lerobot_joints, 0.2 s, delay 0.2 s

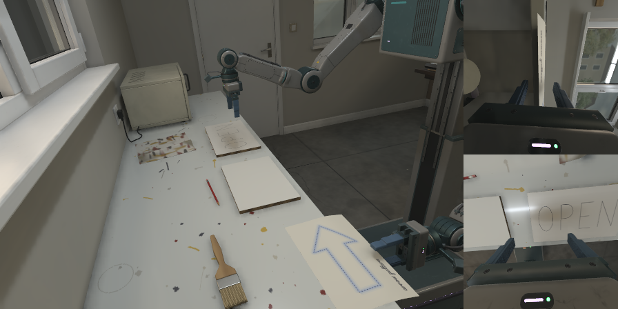R joints 48 0 67 0 -115 0, 726 -239 183, 0 0 -100, 0 -100 0, 110. L joints -11 26 78 14 22 98, 555 462 -8, 100 1 -2, 2 -9 100, 52. Torso joints 915. Camera 949 892 565, -15 -88 -45, -97 22 -11
{"right_j1.pos": 48.2, "right_j2.pos": 0.0, "right_j3.pos": 67.5, "right_j4.pos": -0.1, "right_j5.pos": -115.5, "right_j6.pos": 0.0, "right_grip.pos": 100, "left_j1.pos": -11.0, "left_j2.pos": 25.6, "left_j3.pos": 77.9, "left_j4.pos": 13.7, "left_j5.pos": 21.6, "left_j6.pos": 97.5, "left_grip.pos": 47, "t1.pos": 914.9}

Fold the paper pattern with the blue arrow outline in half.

{"right_j1.pos": 48.1, "right_j2.pos": 0.0, "right_j3.pos": 67.7, "right_j4.pos": -0.1, "right_j5.pos": -115.6, "right_j6.pos": 0.0, "right_grip.pos": 100, "left_j1.pos": -7.2, "left_j2.pos": 24.6, "left_j3.pos": 74.8, "left_j4.pos": 9.5, "left_j5.pos": 20.9, "left_j6.pos": 100.8, "left_grip.pos": 47, "t1.pos": 914.9}
